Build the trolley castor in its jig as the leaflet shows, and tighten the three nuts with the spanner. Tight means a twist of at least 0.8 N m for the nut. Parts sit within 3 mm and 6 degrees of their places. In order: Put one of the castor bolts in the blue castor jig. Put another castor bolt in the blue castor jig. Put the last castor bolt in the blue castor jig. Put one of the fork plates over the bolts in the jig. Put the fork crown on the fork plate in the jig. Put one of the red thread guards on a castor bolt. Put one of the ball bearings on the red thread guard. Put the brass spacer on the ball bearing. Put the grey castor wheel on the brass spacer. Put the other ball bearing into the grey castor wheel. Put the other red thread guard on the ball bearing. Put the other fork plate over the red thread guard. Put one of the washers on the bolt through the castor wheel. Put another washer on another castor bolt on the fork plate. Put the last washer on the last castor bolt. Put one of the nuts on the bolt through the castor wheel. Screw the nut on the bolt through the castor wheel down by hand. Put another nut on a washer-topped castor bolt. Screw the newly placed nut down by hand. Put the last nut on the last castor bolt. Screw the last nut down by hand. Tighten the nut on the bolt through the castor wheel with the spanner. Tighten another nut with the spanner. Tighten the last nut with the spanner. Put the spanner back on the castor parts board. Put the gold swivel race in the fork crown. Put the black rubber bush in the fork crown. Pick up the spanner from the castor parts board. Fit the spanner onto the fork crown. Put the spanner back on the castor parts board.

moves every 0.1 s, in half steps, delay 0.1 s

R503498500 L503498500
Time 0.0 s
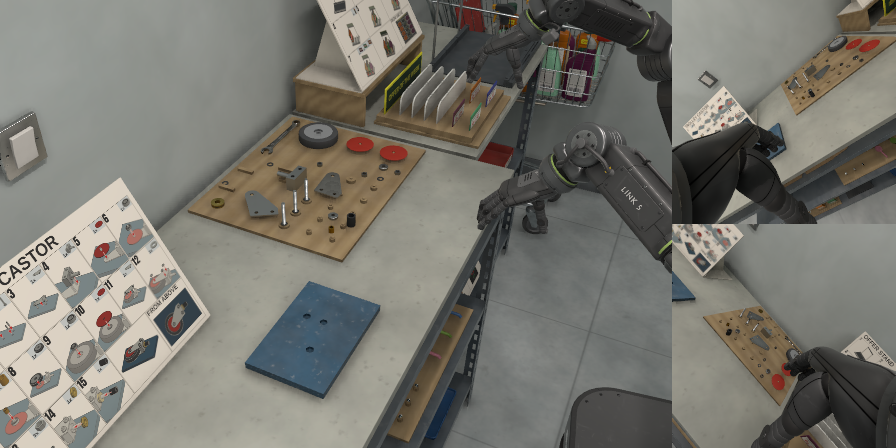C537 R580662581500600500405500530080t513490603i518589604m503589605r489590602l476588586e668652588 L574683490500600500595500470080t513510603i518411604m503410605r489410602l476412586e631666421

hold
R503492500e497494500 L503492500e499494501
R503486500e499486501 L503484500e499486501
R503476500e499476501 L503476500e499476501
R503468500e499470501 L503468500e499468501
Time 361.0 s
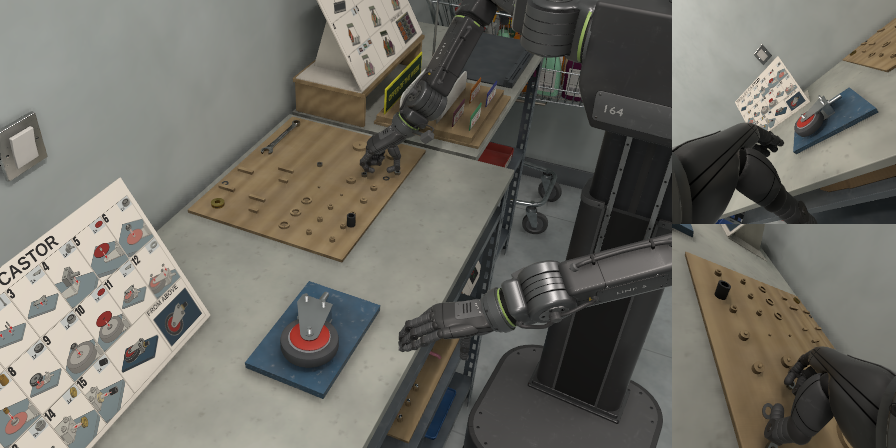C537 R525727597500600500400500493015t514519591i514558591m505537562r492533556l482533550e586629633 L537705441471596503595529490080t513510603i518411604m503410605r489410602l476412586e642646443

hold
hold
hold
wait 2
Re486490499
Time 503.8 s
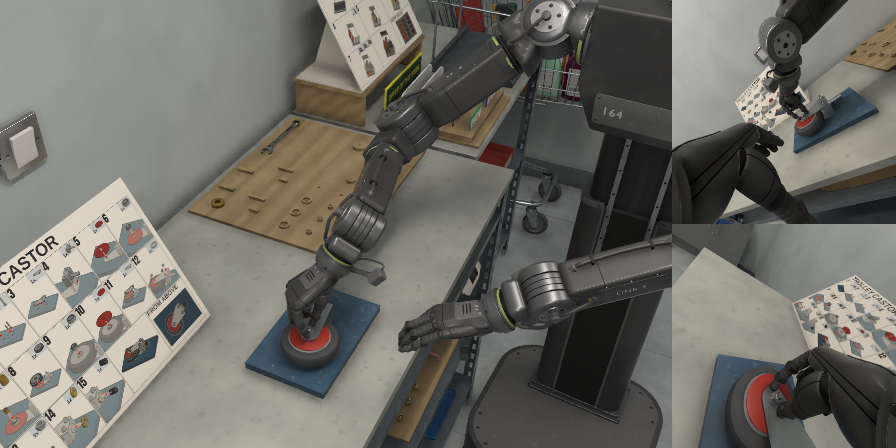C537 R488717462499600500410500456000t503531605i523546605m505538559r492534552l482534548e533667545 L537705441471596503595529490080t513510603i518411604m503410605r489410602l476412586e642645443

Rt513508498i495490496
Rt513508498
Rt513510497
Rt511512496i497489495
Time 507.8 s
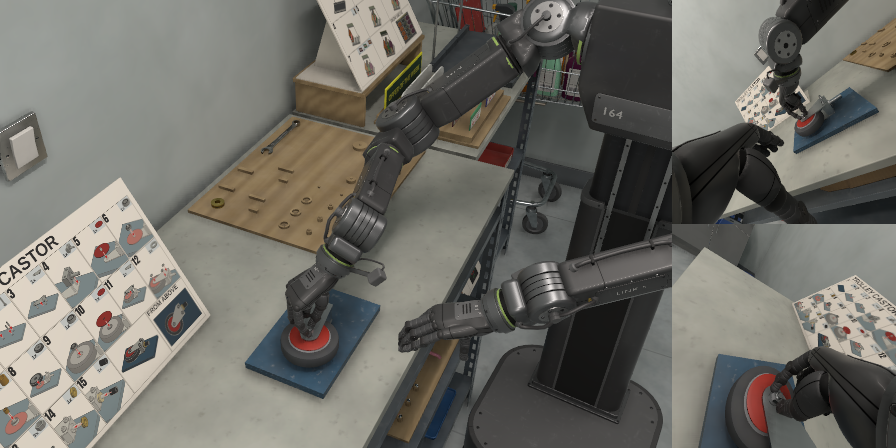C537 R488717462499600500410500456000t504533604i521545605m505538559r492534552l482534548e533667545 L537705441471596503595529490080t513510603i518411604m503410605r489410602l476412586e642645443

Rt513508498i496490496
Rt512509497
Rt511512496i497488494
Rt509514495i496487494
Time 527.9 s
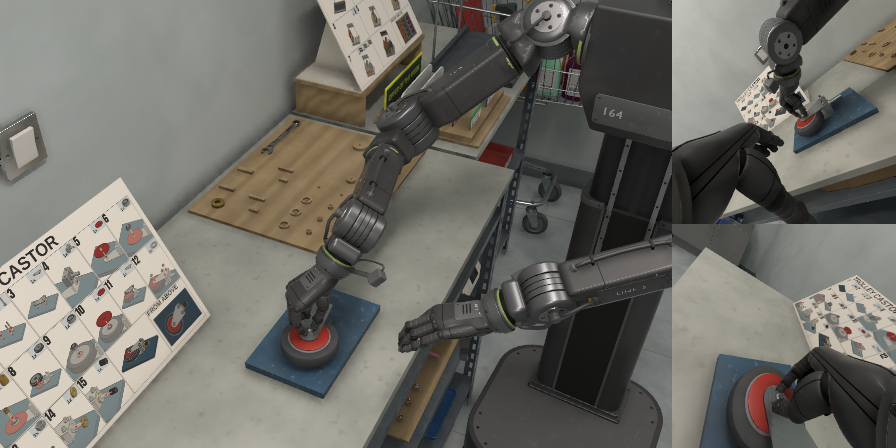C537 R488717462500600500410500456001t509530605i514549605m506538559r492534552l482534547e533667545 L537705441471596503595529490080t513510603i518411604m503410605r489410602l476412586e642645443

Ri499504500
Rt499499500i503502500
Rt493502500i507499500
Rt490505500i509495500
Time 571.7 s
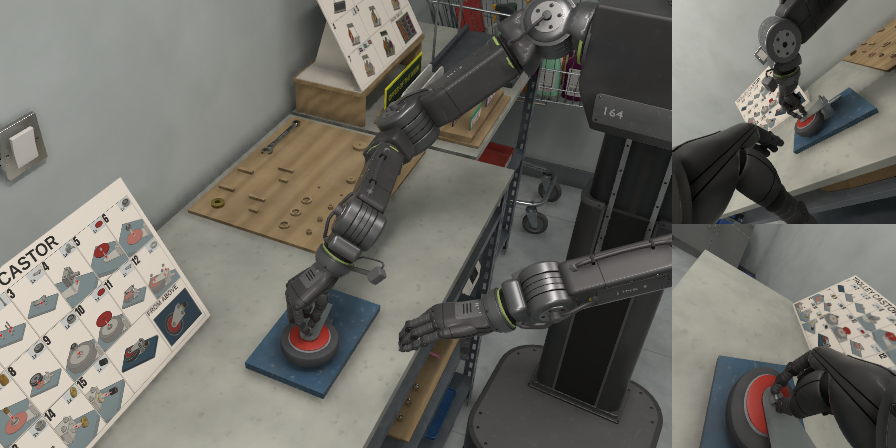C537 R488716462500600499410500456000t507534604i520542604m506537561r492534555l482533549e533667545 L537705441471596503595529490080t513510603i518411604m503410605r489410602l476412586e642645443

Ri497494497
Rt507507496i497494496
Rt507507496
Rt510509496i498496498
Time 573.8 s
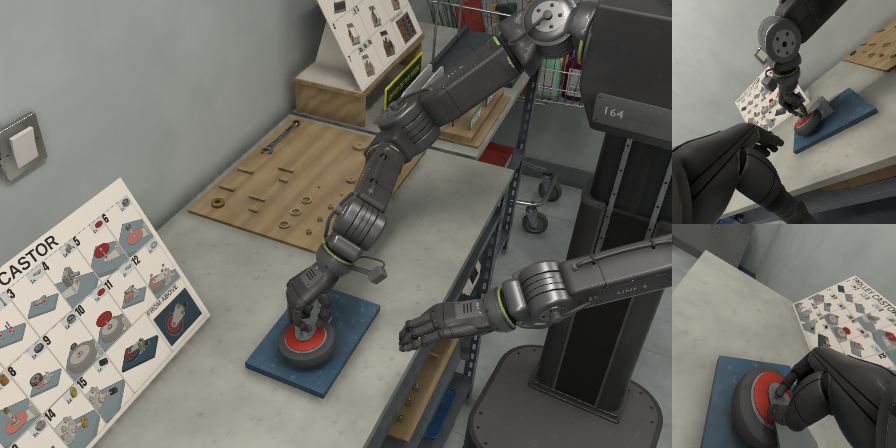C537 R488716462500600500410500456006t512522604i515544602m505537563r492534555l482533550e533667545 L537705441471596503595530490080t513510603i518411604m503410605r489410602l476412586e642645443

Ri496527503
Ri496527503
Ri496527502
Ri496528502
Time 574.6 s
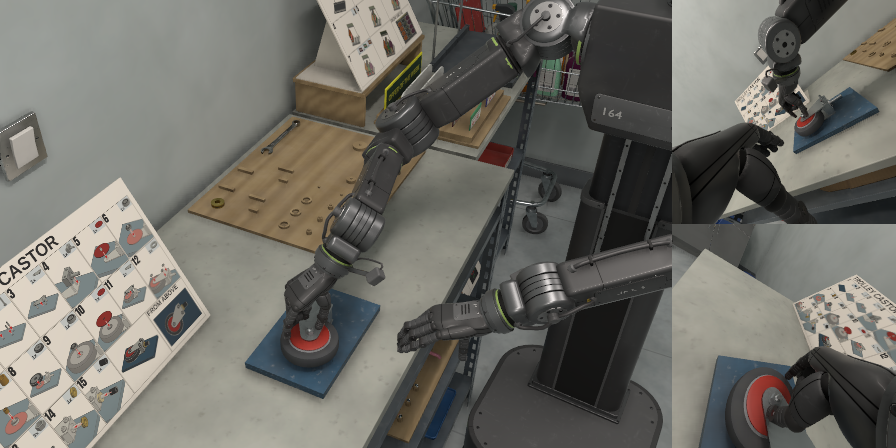C537 R487717462500600500410500456021t513522604i510576606m505537562r492534555l482533550e533667545 L537706441471596503595529490080t513510603i518411604m503410605r489410602l476412586e641645443

Rt500504500i502499499
Ri501497500
R500498500t500503500i500496500
Rt500501500i500494500
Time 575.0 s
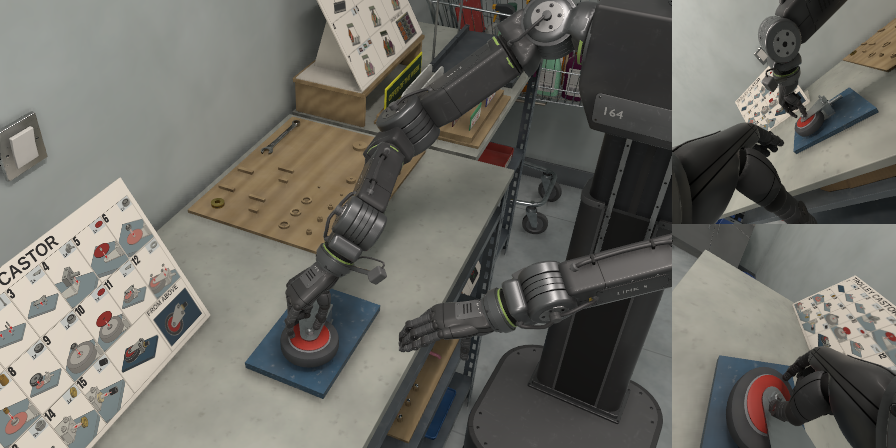C537 R488716462500600500410500456014t513528604i513572605m505537562r492534555l482533550e533667545 L537705441471596503595529490080t513510603i518411604m503410605r489410602l476412586e642645443

Rt500498500
Ri500495500
Ri500495500
Ri500495500
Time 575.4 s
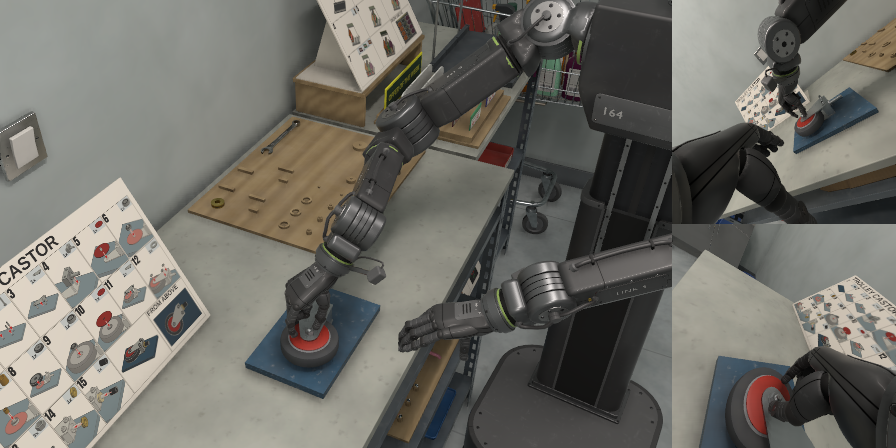C537 R488716462500600500410500456012t513526605i513566605m505537562r492534555l482533550e533667545 L537705441471596503595529490080t513510603i518411604m503410605r489410602l476412586e642645443

Ri500495500
Ri500495500
Ri500495500
Ri500495500
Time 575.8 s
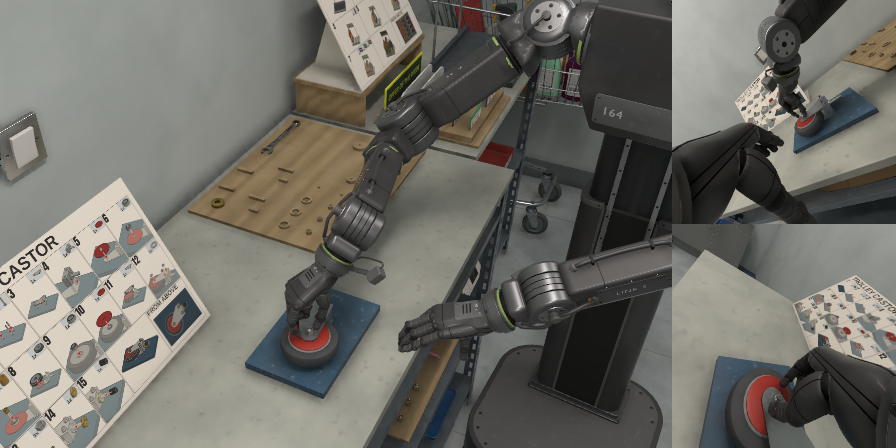C537 R488716462500600500410500456010t513526605i513560605m505536562r492534555l482533550e533667545 L537705441471596503595529490080t513510603i518411604m503410605r489410602l476412586e642645443

Ri500495500
Ri500495500
Ri500495500
Ri500495500
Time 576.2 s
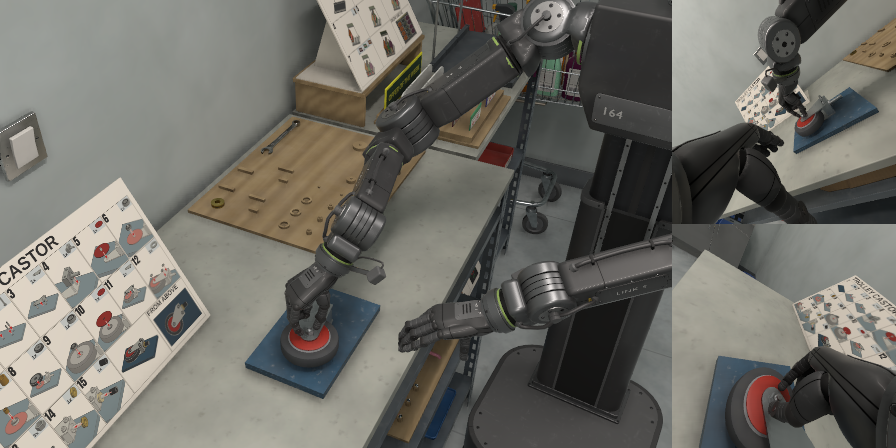C537 R488716462500600500410500456007t513526605i513554606m505536562r492534555l482533550e533667545 L537705441471596503595529490080t513510603i518411604m503410605r489410602l476412586e642645443

Ri500494500
Ri501494500
Rt501505499i501495498
R504500502t501510497i502492496m500500498r500500498l500500498
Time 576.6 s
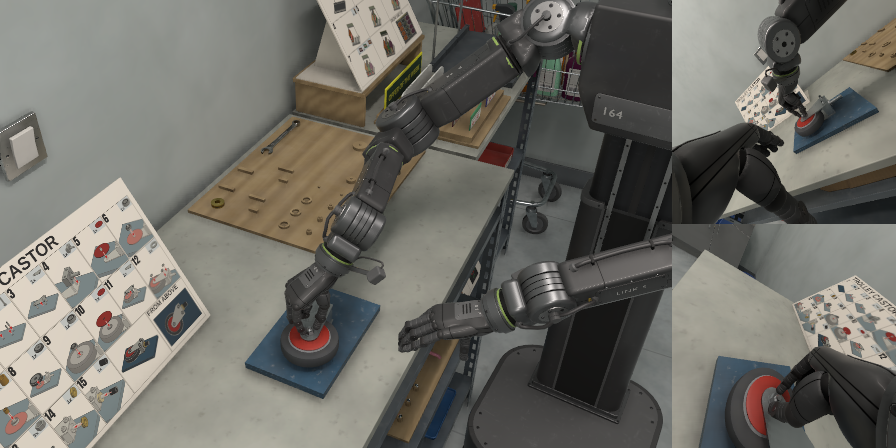C537 R488716462500600500410500456005t512526605i513550606m505537562r492534555l482533550e533667545 L537705441471596503595529490080t513510603i518411604m503410605r489410602l476412586e642645443

R504502502t501512496i502490495m500500497l501500498
Rt501507498i501494498r500500498l501500498
Rm500500497r500500498l501500498
Rt500505499i500495499r500500498l500500498
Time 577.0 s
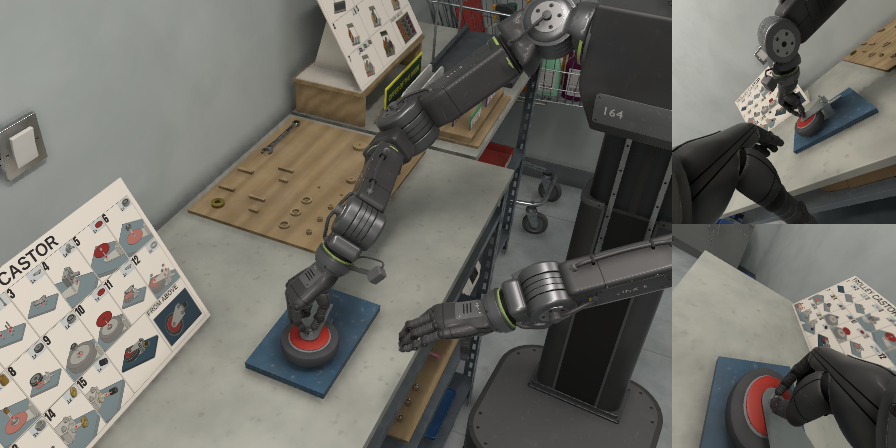C537 R488716462500600499410500456000t513531603i514546604m505537559r492534553l483533548e533667545 L537705441471596503595529490080t513510603i518411604m503410605r489410602l476412586e642645443

R501502501t500507498i500493497m500500497r500500498l500500498
Rt501508498i501492497r500500498l500500498
Rt501510497i502491496m500500498r500500498
Rt501511496i502489496m500500498l500501498
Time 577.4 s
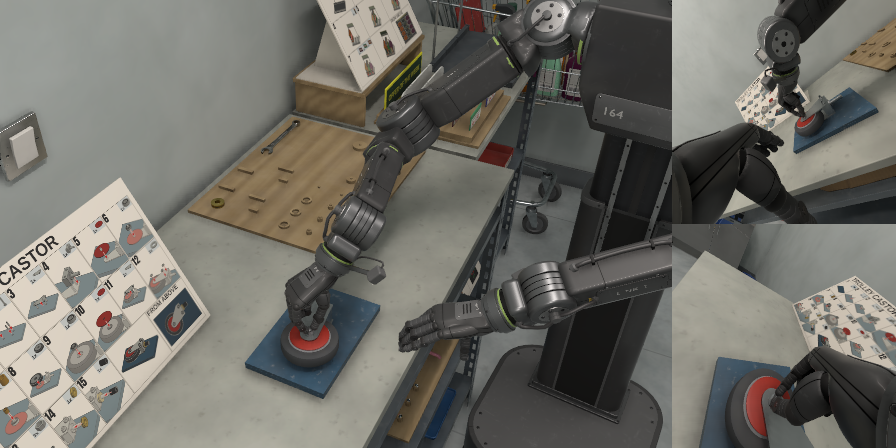C537 R488716462500600499410500456000t513531604i514546604m505537556r492534550l482533546e533667545 L537705441471596503595529490080t513510603i518411604m503410605r489410602l476412586e642645443

hold
R504502502t501512496i502488495m500501498r499501498
hold
hold
Rr500501499l500501499
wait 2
R503498500t500508498i500492497
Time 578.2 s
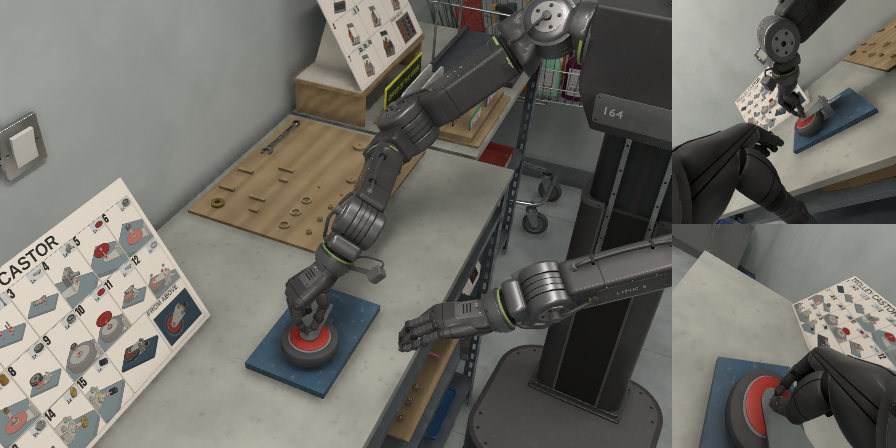C537 R488716462500600499410500456000t514532604i515546605m505538553r491536547l482535543e533667545 L537705441471596503595529490080t513510603i518411604m503410605r489410602l476412586e642645443

Rt500502499i500498499
Rt500499500i500501500
Rt500499500i500502500
Rt500498500i500502500
Ri500502500
Rt500498500i500502500
hold
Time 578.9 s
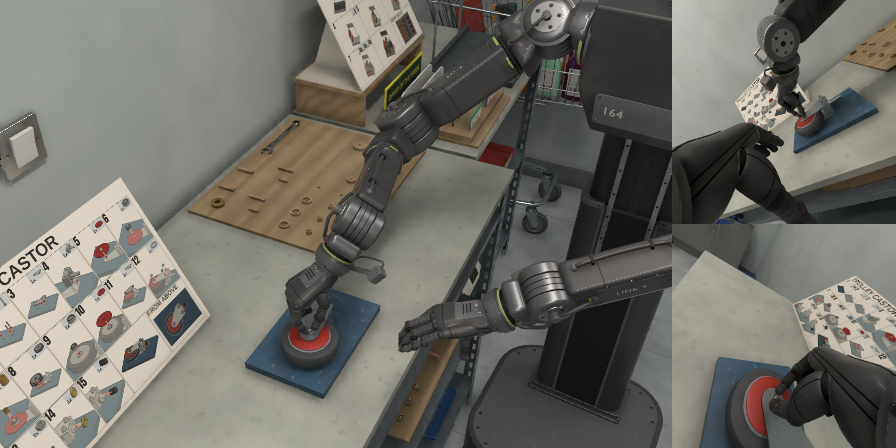C537 R488716462500600500410500456002t513529604i515549605m505538553r491536547l482535543e533667545 L537705441471596503595529490080t513510603i518411604m503410605r489410602l476412586e642645443

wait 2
R503498500500492500500
R503498503500470500500
R503498503500446500500
R503498503499430501500
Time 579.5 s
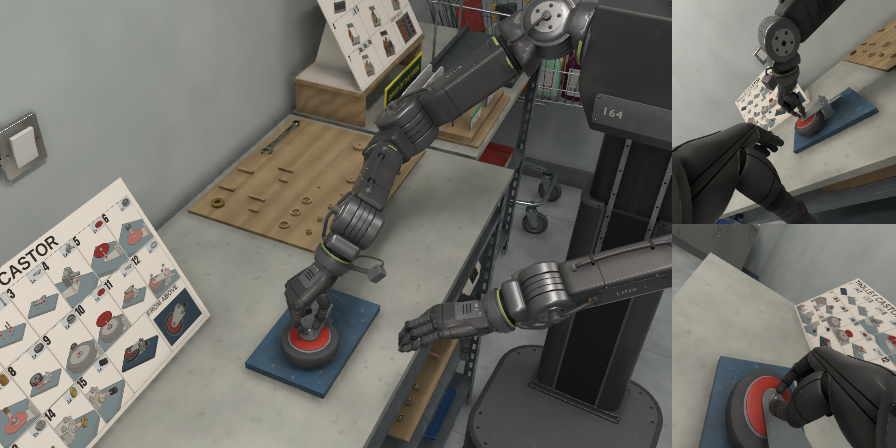C537 R488716462500600500413500450003t513528604i514550605m505538553r491536547l482535543e533667546 L537705441471596503595529490080t513510603i518411604m503410605r489410602l476412586e642645443

R501496501499426501500
R501496501499426501500
R503496500500426500500
R501496501500426500500
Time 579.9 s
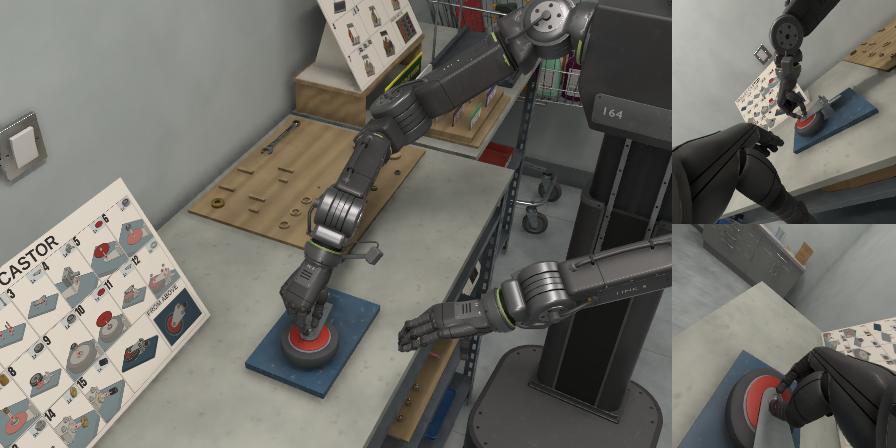C537 R488716462500600500442500419003t513528604i514550605m505538553r491536547l482535543e530664550 L537705441471596503595529490080t513510603i518411604m503410605r489410602l476412586e642645443

R501498501499424499500
R503496500497430500500
R504496499497452500500
hold
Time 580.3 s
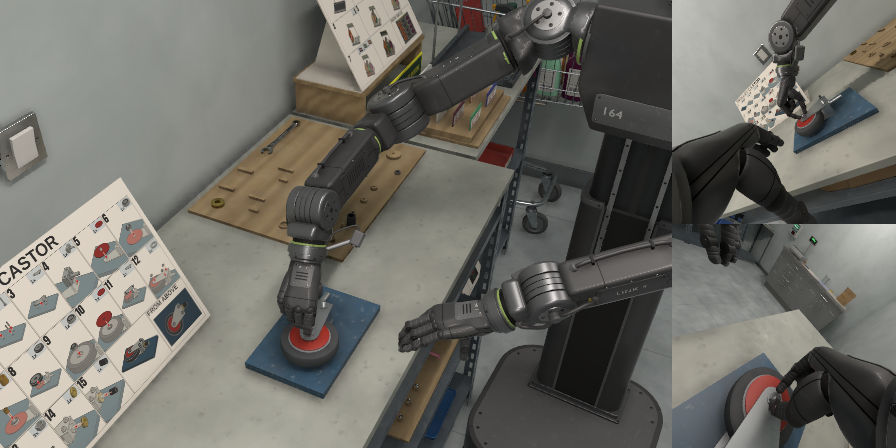C537 R488716462500600500483500401004t513528604i514550605m505538553r491536547l482535543e529661547 L537705441471596503595529490080t513510603i518411604m503410605r489410602l476412586e642645443

Rt500501500
hold
hold
hold
Rt500501499
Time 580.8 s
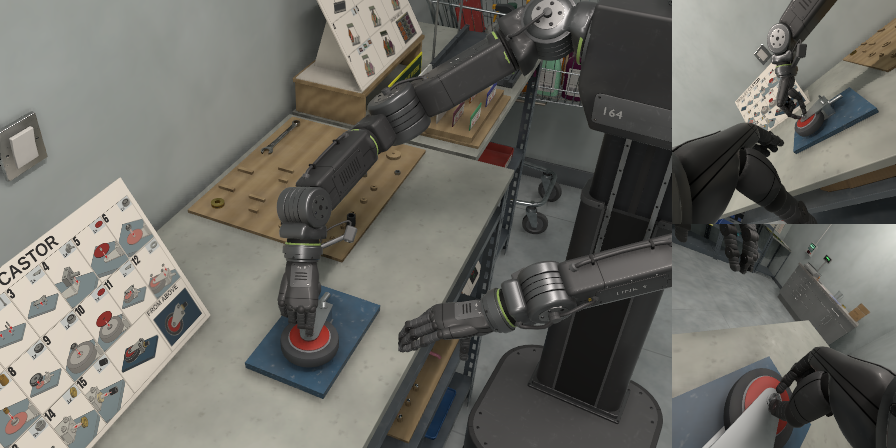C537 R488716462500600500493500400003t514528603i514550605m505538553r491536547l482535543e529661546 L537705441471596503595529490080t513510603i518411604m503410605r489410602l476412586e642645443

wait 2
Rt500499500i500501500m500499502r500499502l500499502
Rt499501501i499498501m500499509r500498508l500498507
hold
Rt499502501i499496500
Rt499498501i500494500
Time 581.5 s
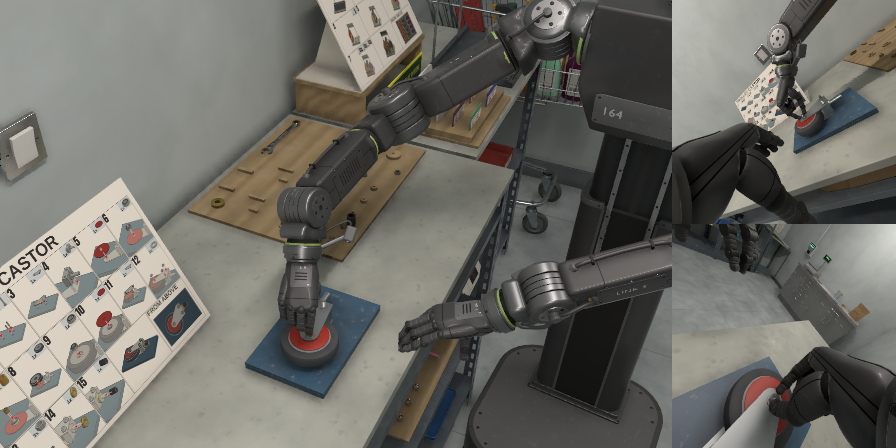C537 R488716462500600500493500400002t513528604i513549606m505537561r492534555l482533549e529661546 L537705441471596503595529490080t513510603i518411604m503410605r489410602l476412586e642645443

R503500503t500503499i501495498
Rt501507498i502492497m500500498r500500499l501500499
R503502503i501494497m500500497r500500498l501500498
Rt501510497i501491497r500500497
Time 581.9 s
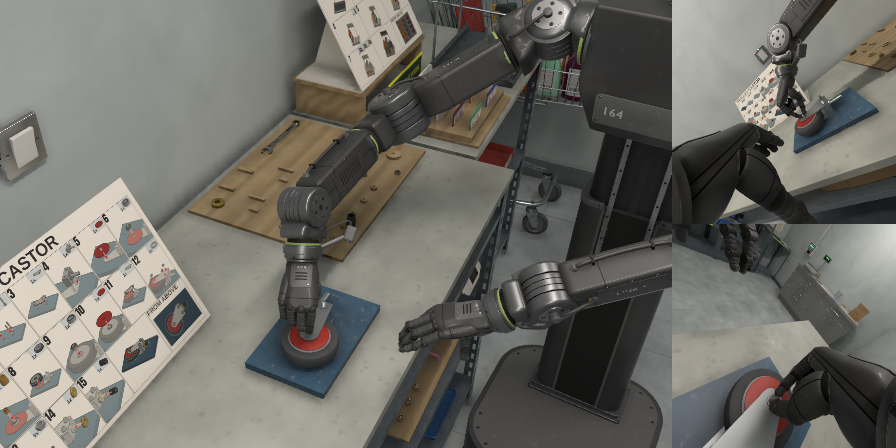C537 R488716462500600500493500400000t513529604i514545605m505537561r492534555l482533549e529661546 L537705441471596503595529490080t513510603i518411604m503410605r489410602l476412586e642645443

Rt501511497i501490497m500500497l500500498
Rt501511496i502489496r500500498l500500498
Rt501512496i502488495m500500497r500500498
Rt501513495i502487494r500500498l501501498
Rt502515495i503486494m500500498r500500498
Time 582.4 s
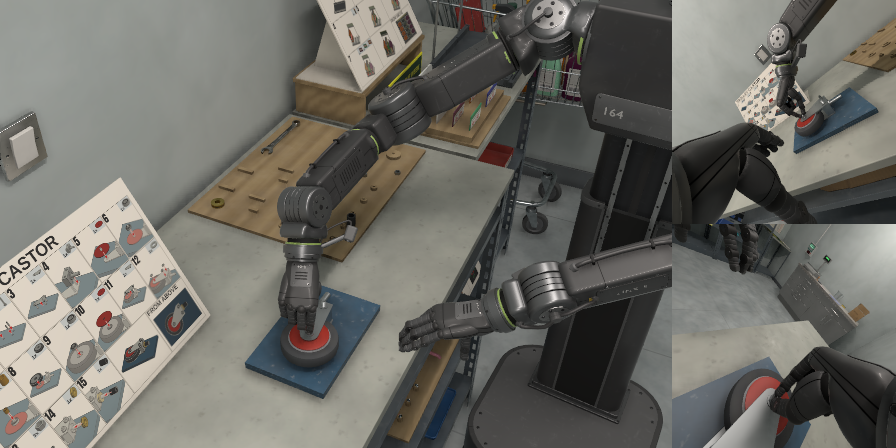C537 R488716462500600499493499400000t513530604i514545605m505537557r492534551l482533547e529661546 L537705441471596503595529490080t513510603i518411604m503410605r489410602l476412586e642645443

Rm500500498r500500498l500501498
hold
Rt501513495m500500498r500501498l500500498
Ri496492496m500501498l500501499
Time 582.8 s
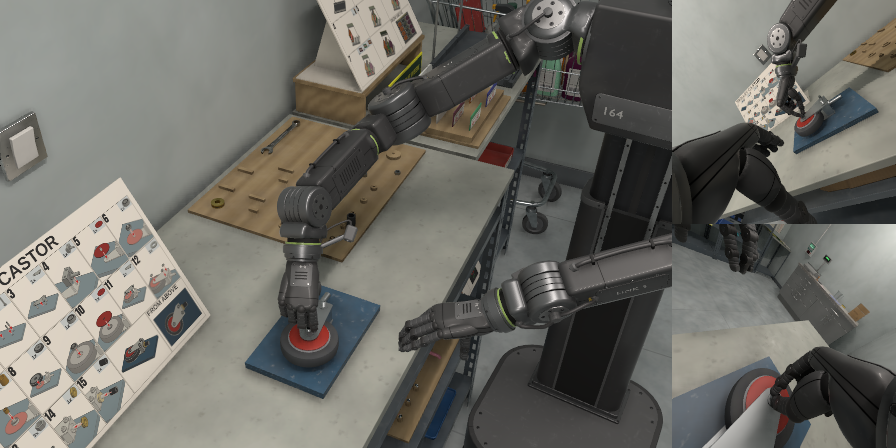C537 R488716462500600499493500400000t513533604i520542605m505537555r492533549l482534545e529661546 L537705441471596503595529490080t513510603i518411604m503410605r489410602l476412586e642645443

Rl500501499
Rt507501500i498500500r499501500
R503498500t509499502i500501501m500500502r499501501l501499501
Ri500501501m500499503l501499502
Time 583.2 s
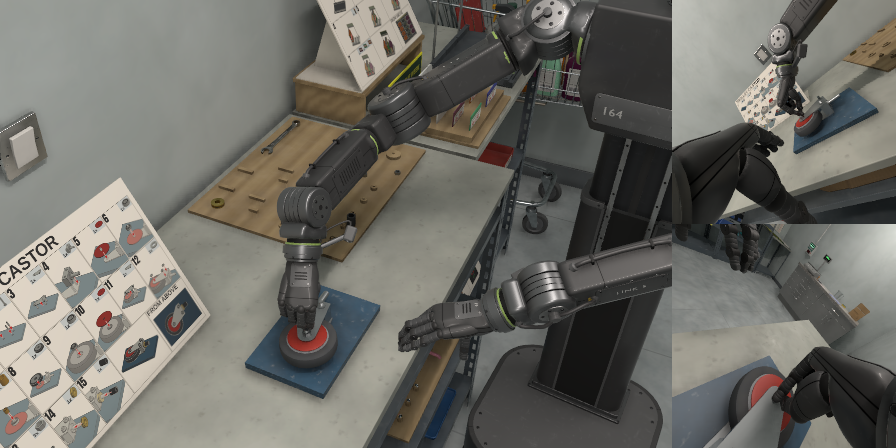C537 R488716462500600500493500400000t504538601i515536602m505538553r492534548l481535543e529661546 L537705441471596503595529489080t513510603i518411604m503410605r489410602l476412586e642645443

Rm500500504r500501502
Rt509501501m500500503
Rr500500501l501499501
R503498500t508501501m500500501
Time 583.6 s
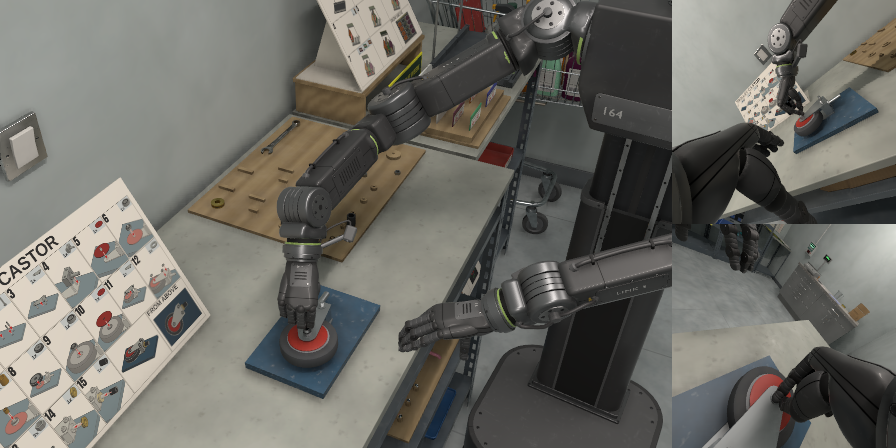C537 R488716462500600500493500400000t505537602i516536602m505537556r492535550l481534545e529661546 L537705441471596503595529490080t513510603i518411604m503410605r489410602l476412586e642645443

Rt509496501i499508502m500500503r500499502l501499502
Rt507488502i497517503m500500505r500499504l501499503
Rt508485502i497522503m500500505r500499505l501500504
Ri497523503
